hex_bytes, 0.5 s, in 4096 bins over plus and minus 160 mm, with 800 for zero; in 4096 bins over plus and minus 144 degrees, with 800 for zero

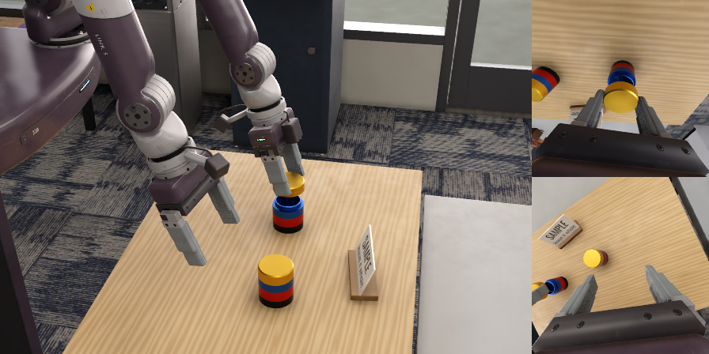R -87 632 823, 34 94 -6, -47 12 -88, 85. L 31 705 1083, 27 96 -12, 39 0 92, 57. Base. Camera 807, -1 54 84, 100 2 0

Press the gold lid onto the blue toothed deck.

80080080080080080017B8677FE923800800800811800800800
